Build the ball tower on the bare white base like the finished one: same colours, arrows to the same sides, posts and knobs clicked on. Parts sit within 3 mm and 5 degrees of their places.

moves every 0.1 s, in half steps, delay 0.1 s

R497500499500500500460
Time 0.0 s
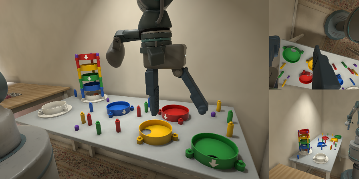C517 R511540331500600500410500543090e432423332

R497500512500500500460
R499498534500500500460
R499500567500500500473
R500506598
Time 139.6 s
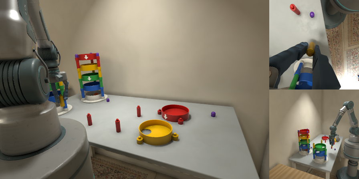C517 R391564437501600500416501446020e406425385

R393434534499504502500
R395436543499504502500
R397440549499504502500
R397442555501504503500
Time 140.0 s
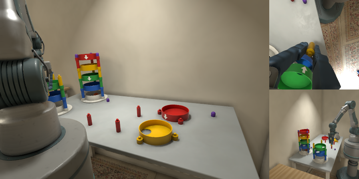C517 R369550444501600500414501449020e400425382

R400448562
R403452568500504500500
R409462570
R420476570502502501500
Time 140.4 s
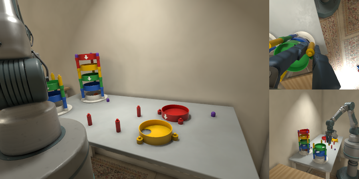C517 R349539457501600499413501452020e392430388

R438494557501502503500
R461512538
R481520519
hold
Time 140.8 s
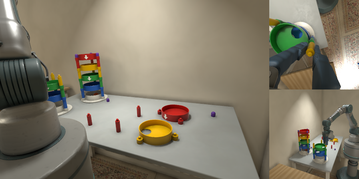C517 R339538468500600499412500452020e384437397

R496504500
hold
hold
R497506501501500498500
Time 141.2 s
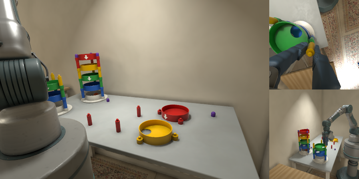C517 R338539468500600500412500452020e383438397

R500510500502500496500
R502512501505500496500
R502514501
R498514499
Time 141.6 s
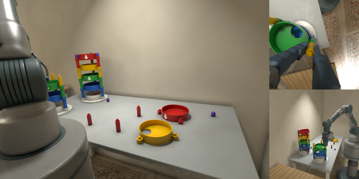C517 R339541468502600501412502452020e383438397

R497514501
R497514501
R497514501
R498514499
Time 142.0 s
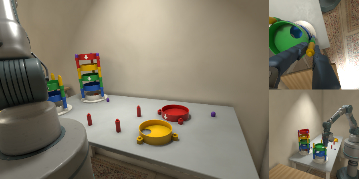C517 R339543468502600502412502452020e383439398

R497514498
R497512498
R498514499
R498514499
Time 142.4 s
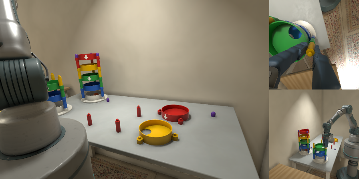C517 R339545468502600502412503452020e382439398

R498514499
R498516499
R498520499
R498526499498500499500
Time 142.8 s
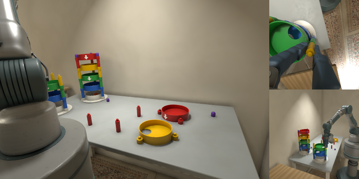C517 R339546468502600502412503452020e382439398

R498530499
R498534499
R498538499
R497504501
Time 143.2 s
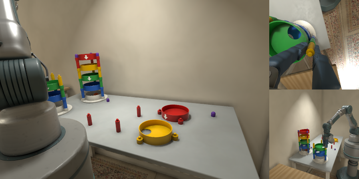C517 R339547468502600502412502452020e382440399

hold
R498504499
hold
hold
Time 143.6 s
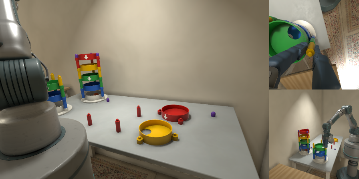C517 R339547468501600501412502452020e382440399

hold
R498502499500500500500
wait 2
R496502500
hold
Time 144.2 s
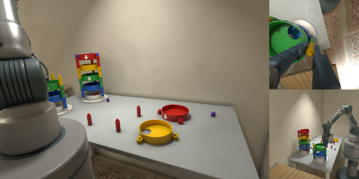C517 R339547468501600501412502452020e382439399

R496502500500500500522
hold
hold
hold
hold
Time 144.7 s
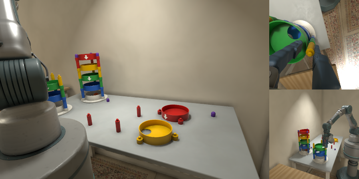C517 R339547468501600501412501452042e382440399

hold
R498490499
R497470496498500499500
R496446495497500501500
R495432497
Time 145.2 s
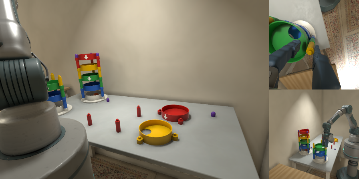C517 R339544468501600501412501452042e383439398

R510436494500498500500
R537458486498496499500
R573482476498494499500
R601498467500492500500
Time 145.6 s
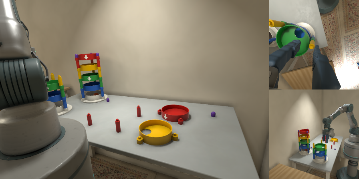C517 R342531466501600500413501451042e387434393

R619508462501490498500
R624516460501490498500
R623522461499490497500
R622524460498490499500
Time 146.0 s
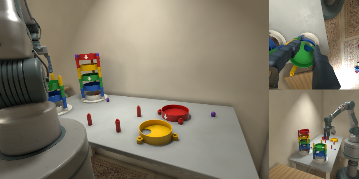C517 R366532459500600501416500445042e399426384

R621526461499488497500
R622526461500488497500
R623528461500490497500
R623530461500490497500
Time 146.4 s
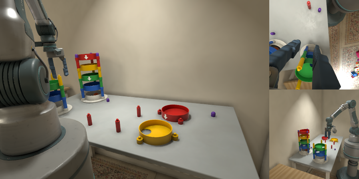C517 R391537451500600500421500439042e409422375

R622532462500490497500
R621532460500490497500
R623532461500490497500
R622532462500490497500
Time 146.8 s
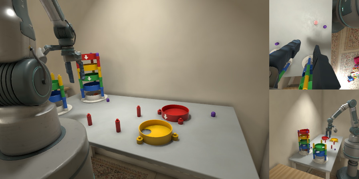C517 R417543443500600500426500433042e417420370

R622534463500490497500
R622536462499490496500
R622536460499490496500
R622536463500490497500
